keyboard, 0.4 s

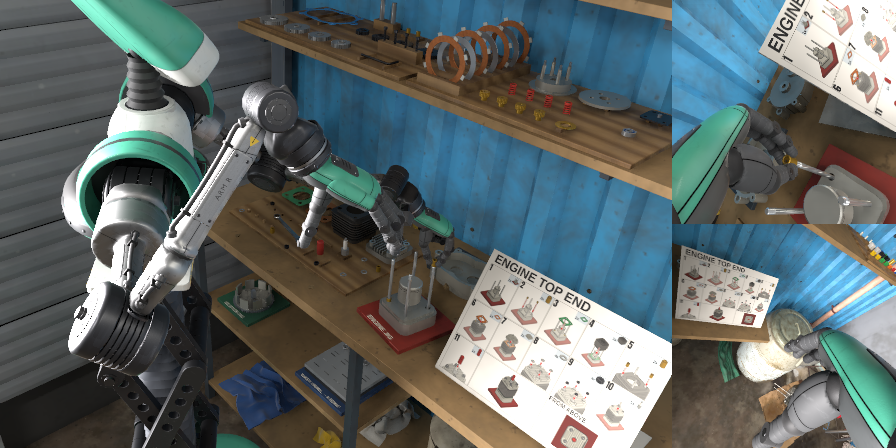R 37 471 734, 0 100 0, 99 0 12, 96, tips 15 -12 123, 21 106 124, 4 106 125, -13 107 122, -28 104 102. L 265 839 1233, 3 100 4, -100 4 -1, 3, tips 15 -38 125, 24 -57 125, 7 -55 126, -10 -42 59, -22 -40 53. Base. Camera 1038, 2 52 85, 100 -5 0

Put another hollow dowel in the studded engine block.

L> d1 f5 w2 x3
